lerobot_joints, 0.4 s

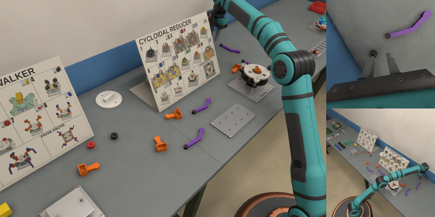R joints 6 37 52 0 91 -112, 1000 -95 56, 0 0 -100, -96 -27 0, 32. Base. Camera -38 772 741, 63 -36 -69, -43 -90 7
{"j1.pos": 5.8, "j2.pos": 36.8, "j3.pos": 51.8, "j4.pos": 0.1, "j5.pos": 91.0, "j6.pos": -111.6, "grip.pos": 29, "forward.pos": 0.0, "left.pos": 0.0, "turn_left.pos": 0.0}

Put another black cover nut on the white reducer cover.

{"j1.pos": 5.8, "j2.pos": 36.8, "j3.pos": 52.6, "j4.pos": 0.1, "j5.pos": 90.3, "j6.pos": -111.6, "grip.pos": 62, "forward.pos": 0.0, "left.pos": 0.0, "turn_left.pos": 0.0}
